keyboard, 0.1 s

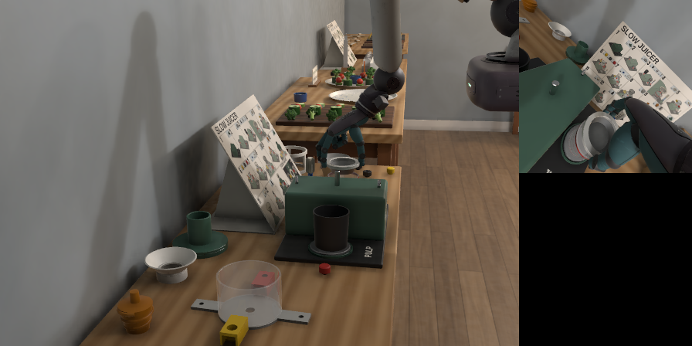R 200 462 1524, 0 100 0, -100 0 8, 79, tips 14 -1 125, 24 93 126, 6 94 125, -10 43 56, -22 42 51. Base. Camera 603, -1 30 95, 100 3 0

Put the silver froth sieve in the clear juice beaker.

> f2 x15
